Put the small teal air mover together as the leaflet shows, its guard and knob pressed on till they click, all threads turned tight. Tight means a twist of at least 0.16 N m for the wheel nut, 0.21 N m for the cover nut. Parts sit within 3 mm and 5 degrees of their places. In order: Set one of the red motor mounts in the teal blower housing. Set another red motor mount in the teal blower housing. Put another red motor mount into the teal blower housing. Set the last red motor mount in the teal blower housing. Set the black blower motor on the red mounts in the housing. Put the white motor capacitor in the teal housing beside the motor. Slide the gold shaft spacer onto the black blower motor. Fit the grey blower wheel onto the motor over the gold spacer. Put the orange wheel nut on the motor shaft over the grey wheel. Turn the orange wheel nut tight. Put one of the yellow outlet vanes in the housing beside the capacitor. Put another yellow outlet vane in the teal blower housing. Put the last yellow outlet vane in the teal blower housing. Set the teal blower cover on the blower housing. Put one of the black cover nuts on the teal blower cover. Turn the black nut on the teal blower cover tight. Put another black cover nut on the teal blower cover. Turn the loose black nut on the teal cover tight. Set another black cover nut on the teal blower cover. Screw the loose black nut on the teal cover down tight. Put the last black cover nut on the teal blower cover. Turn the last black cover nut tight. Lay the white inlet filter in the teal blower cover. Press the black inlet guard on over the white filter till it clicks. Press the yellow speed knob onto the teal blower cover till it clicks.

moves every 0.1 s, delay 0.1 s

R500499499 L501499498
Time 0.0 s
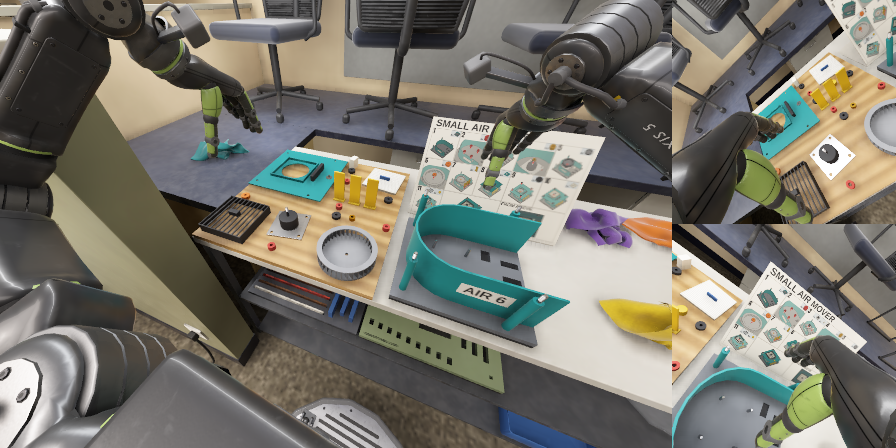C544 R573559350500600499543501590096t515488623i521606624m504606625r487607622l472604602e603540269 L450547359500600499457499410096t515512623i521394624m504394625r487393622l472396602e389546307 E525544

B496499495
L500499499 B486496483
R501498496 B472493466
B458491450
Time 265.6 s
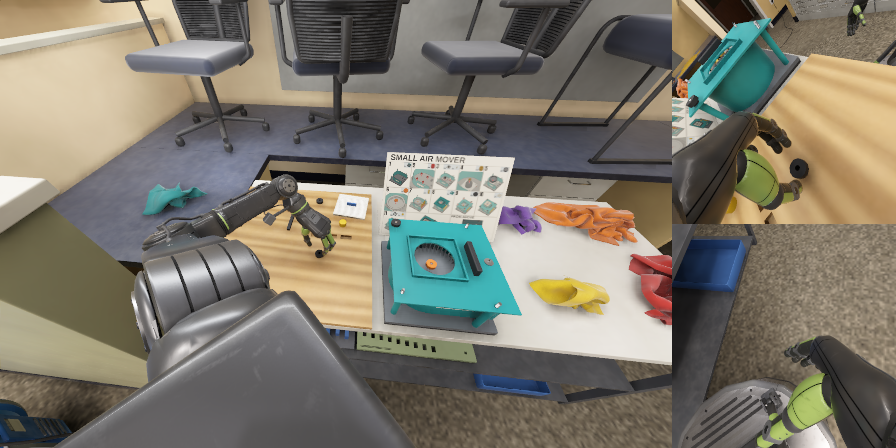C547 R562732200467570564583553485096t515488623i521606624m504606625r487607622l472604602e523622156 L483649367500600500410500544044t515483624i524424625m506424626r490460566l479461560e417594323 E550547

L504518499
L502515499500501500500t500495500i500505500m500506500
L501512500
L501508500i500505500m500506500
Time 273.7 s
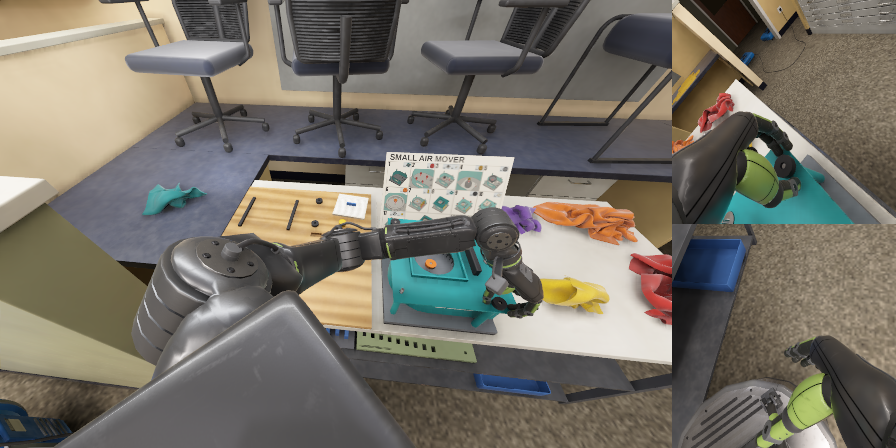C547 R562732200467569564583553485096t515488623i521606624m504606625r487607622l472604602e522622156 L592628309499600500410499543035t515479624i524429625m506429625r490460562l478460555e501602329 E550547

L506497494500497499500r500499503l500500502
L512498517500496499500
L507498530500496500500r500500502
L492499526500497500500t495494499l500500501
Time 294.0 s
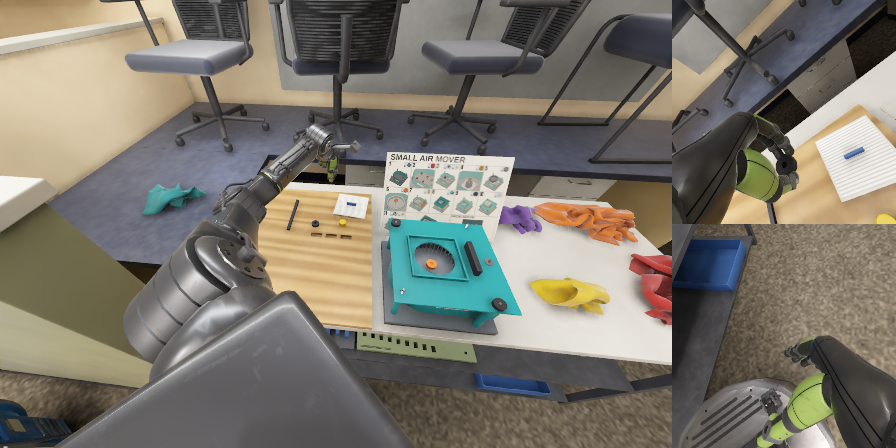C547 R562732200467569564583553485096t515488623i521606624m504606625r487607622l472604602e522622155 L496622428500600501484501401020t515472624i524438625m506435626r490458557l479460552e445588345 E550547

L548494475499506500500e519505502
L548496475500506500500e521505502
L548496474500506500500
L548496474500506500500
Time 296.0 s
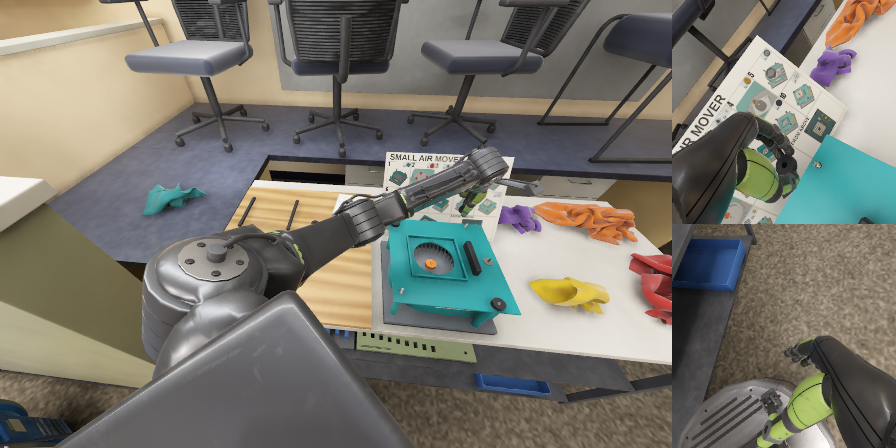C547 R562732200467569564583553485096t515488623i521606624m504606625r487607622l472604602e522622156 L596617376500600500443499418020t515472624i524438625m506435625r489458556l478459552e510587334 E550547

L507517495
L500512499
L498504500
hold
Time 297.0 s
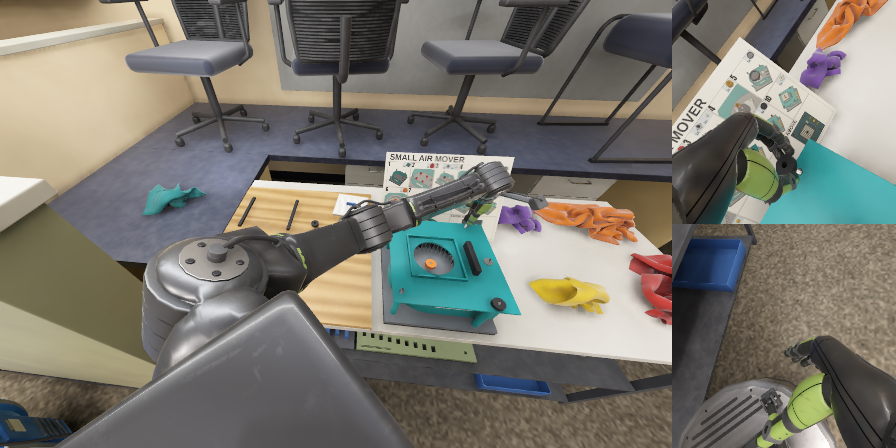C547 R562732200467569564583553485096t515488623i521606624m504606625r487607622l472604602e522622156 L599623374500600501442500418020t515472624i524438625m506435625r489458556l478459552e513588331 E550547

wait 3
L500498498
L500498497
L500498496499500500500
L499500497
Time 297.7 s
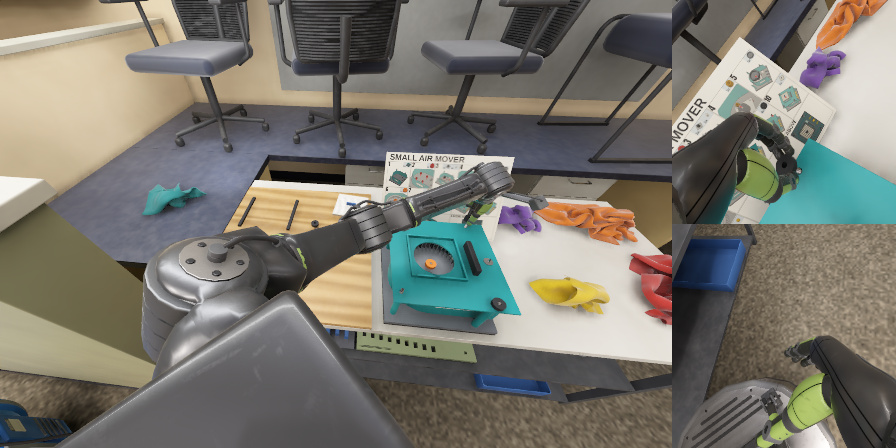C547 R562732200467569564583553485096t515488623i521606624m504606625r487607622l472604602e522622156 L599623374500600501442500418020t515472624i524438625m506435625r489458556l478459552e513588331 E550547

L499502499
L499505500
L499505500
L499505499
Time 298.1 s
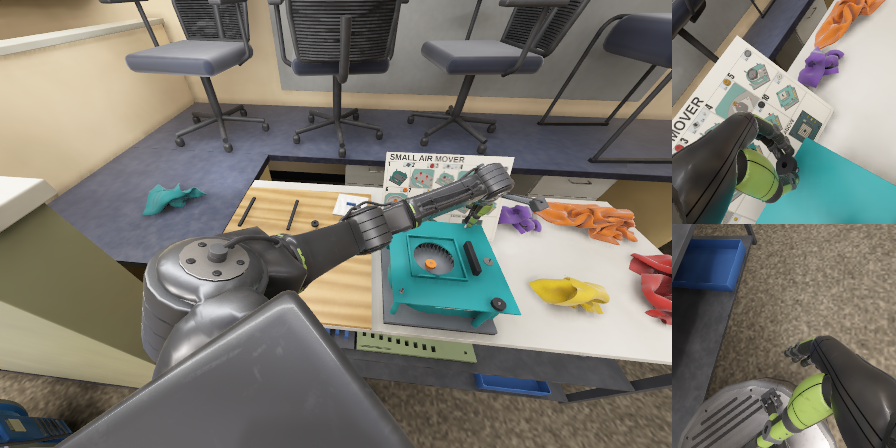C547 R562732200467569564583553485096t515488623i521606624m504606625r487607622l472604602e522622156 L599624373500600500442499418020t515472624i524438625m506435625r489458556l478459552e513589330 E550547

L499505499
L499504500
L499503500
L499502499
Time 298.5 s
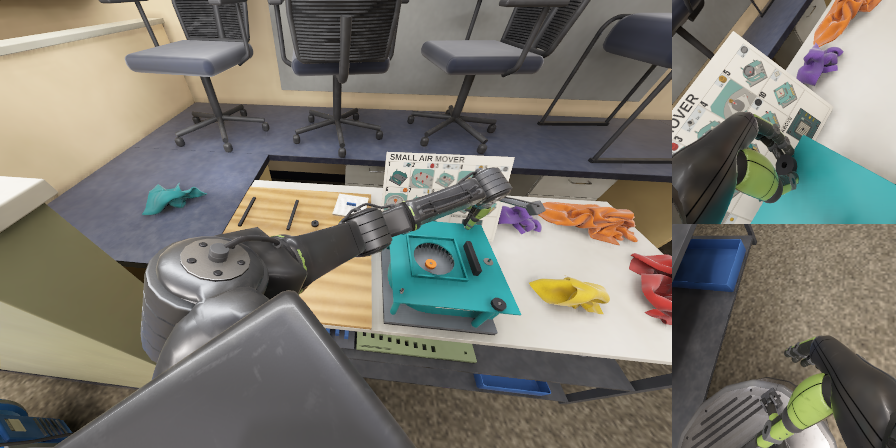C547 R562732200467569564583553485096t515488623i521606624m504606625r487607622l472604602e522622156 L599627373500600500442499418020t515472624i524438625m506435625r489458556l478459552e513590330 E550547

L499502499
L499501499
hold
hold
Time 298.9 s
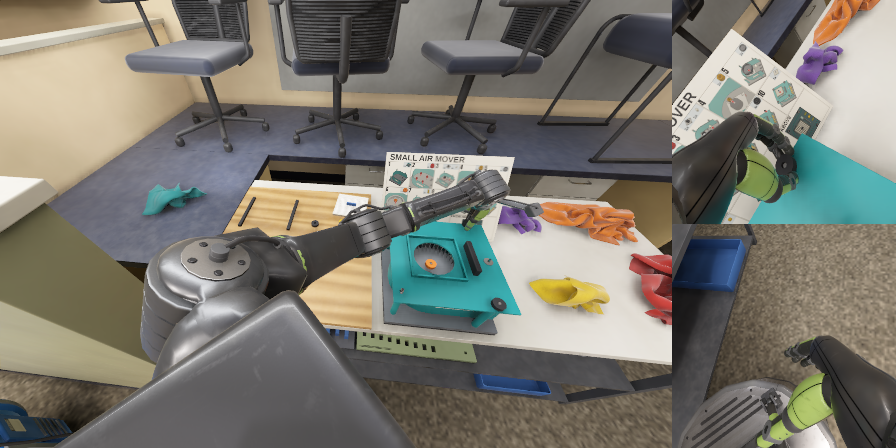C547 R562732200467569564583553485096t515488623i521606624m504606625r487607622l472604602e522622156 L599628373500600500442500418021t514472624i523438625m506434625r489458556l478459552e513590330 E550547

hold
Lt500492498i499503499m500505498
Lt501500500i500500501m500501500
Lt500502500i500498500m500498500
Lt500504500i500496500m500496500
Lt500505500i500493500m500495500r500501502l500500502
Li500493500m500495500r501503503l500501504
Lt501502500m500498500r500502506l500501503
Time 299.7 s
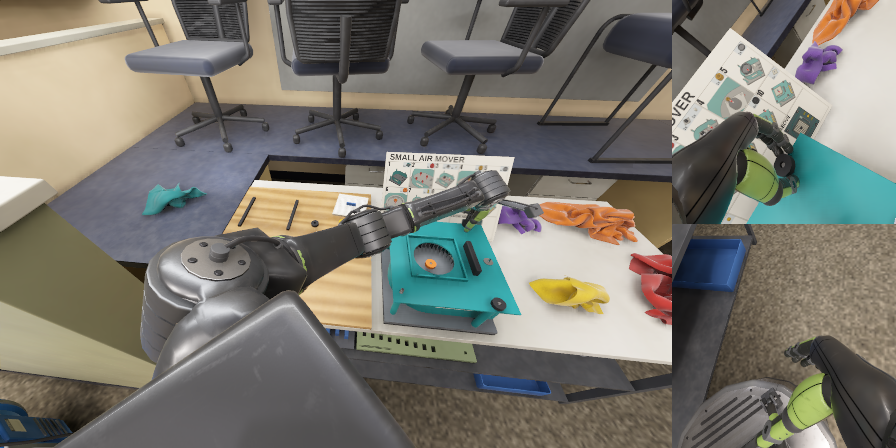C547 R562732200467569564583553485096t515488623i521606624m504606625r487607622l472604602e522622156 L599628373500600499442499418031t514476624i524432625m506430625r490458557l478459552e513590330 E550547

Lr500501504l501502504
L504498501m500501500r500500503l501501503
L512496502500499500500r500500502l501501503
L506496507500498500500r500500502
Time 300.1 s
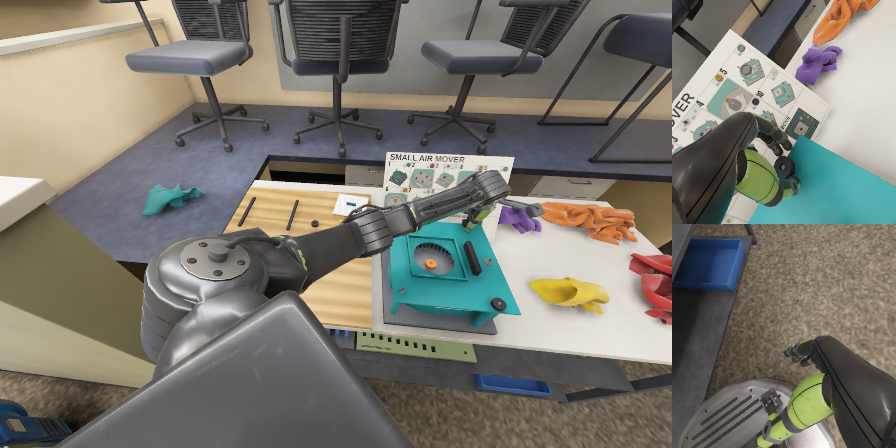C547 R562732200467569564583553485096t515488623i521606624m504606625r487607622l472604602e522622156 L601628373500600499442499418034t515478624i524429625m506429625r490460562l478461557e514590329 E550547

L485497516r500500502l500500502
L471499513500498500500t499498500r500500502
L471500499r500500502
L491500483500499500500t497495499
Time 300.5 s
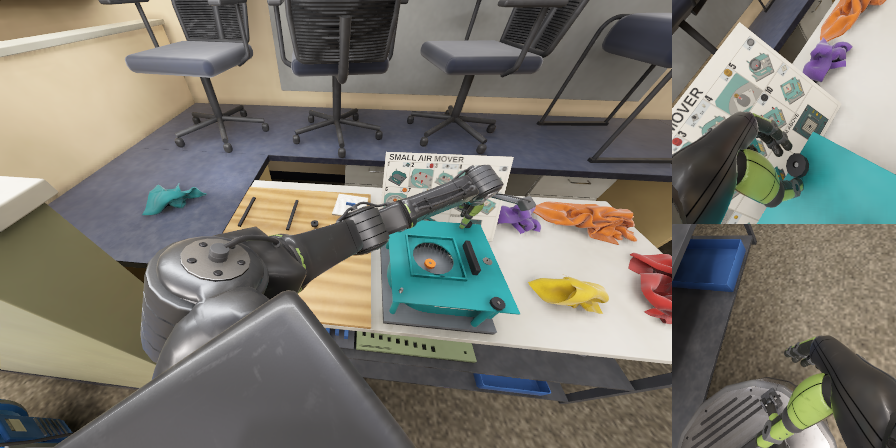C547 R562732200467569564583554485096t515488623i521606624m504606625r487607622l472604602e521622156 L595627377500600499445499417035t516479625i524429625m506429625r490460565l478461559e512590332 E550547

L520499473500498500500t499499500
L533499480
L526499500500499500500t500501500i500506500
L502499519i500502500m501504499
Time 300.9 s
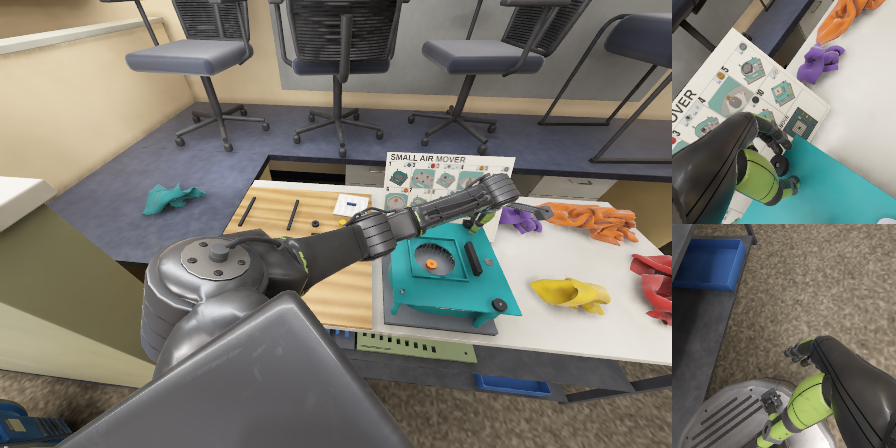C547 R562732200467569564583553485096t515488623i521606624m504606625r487607622l472604602e522622155 L602628370500600499446499416034t515477625i524428625m506428626r490460566l478461559e515590328 E550547

L478498525500498500500m501501500
L468499515e473513516
L471500498500498500500i500499500e473517512
L493500482t497496500
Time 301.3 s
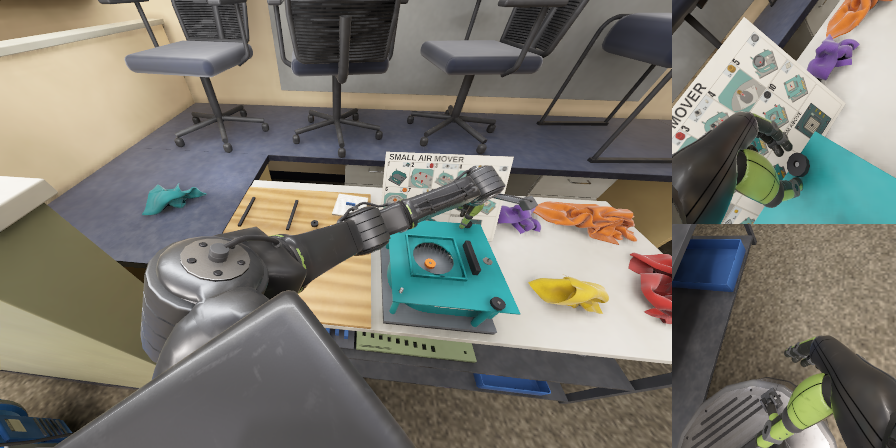C547 R562732200467569564583553485096t515488623i521606624m504606625r487607622l472604602e522622156 L595627377500600499449499414035t516479625i524430625m507429625r490460566l478461559e512589331 E550547

L523499473500498500500t500499500
L534498482
L526498501500499500500i501505500
L502499518
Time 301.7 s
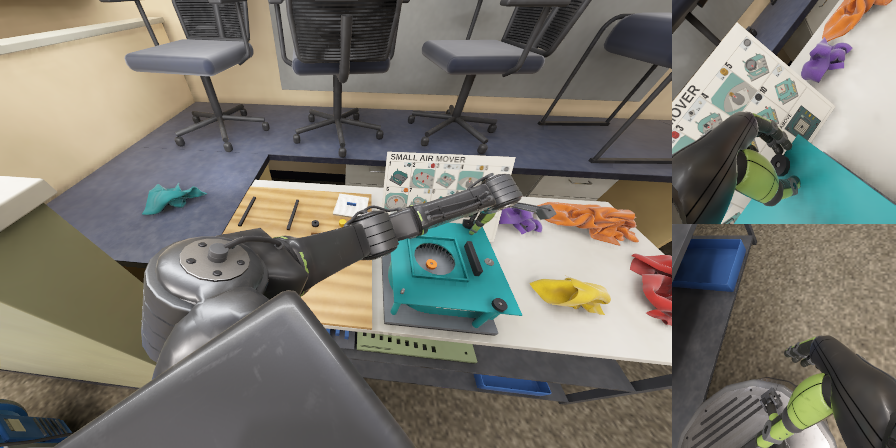C547 R562732200467569564583553485096t515488623i521606624m504606625r487607622l472604602e522622155 L602628370499600499451499413034t515477624i524428625m507428626r490460566l478461559e516589328 E550547

L477498524500498500500
L468499514
L472500497500498500500i500499500
L495500481t497496500
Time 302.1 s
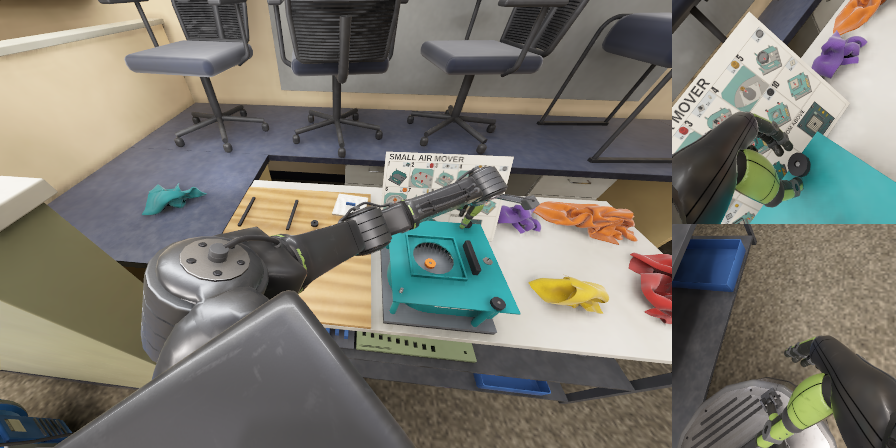C547 R562732200467569564583553485096t515488623i521606624m504606625r487607622l472604602e522622155 L595627377499600499453499412035t516479625i524430626m507429625r490460566l478461559e513589331 E550547

L523499474500499500500t499499500
L534498483500498500500
L525498502i500505499
L502498518500499500500m500504499
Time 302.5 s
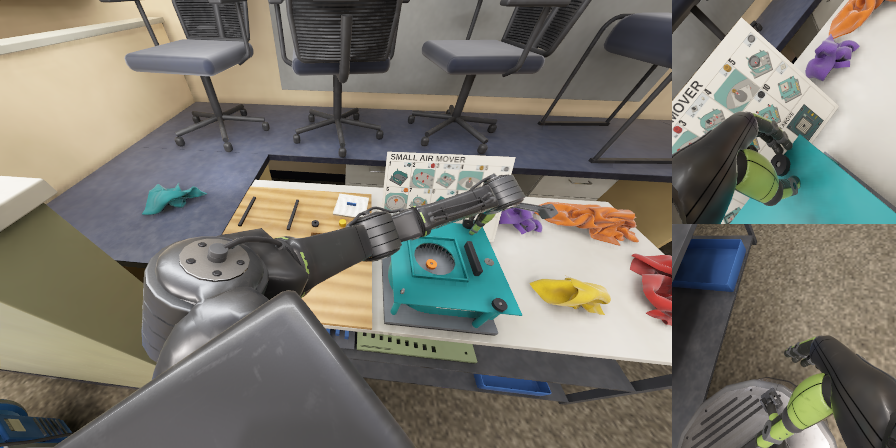C547 R562732200467569564583553485096t515488623i521606624m504606625r487607622l472604602e522622155 L602628370499600499455499410034t515477625i524428626m507428626r490460566l478461559e517589327 E550547

L477499523500498499500i500501500m500501500
L467500512
L471500496501498500500t496497499e473520510
L496499481t498496499e494508499
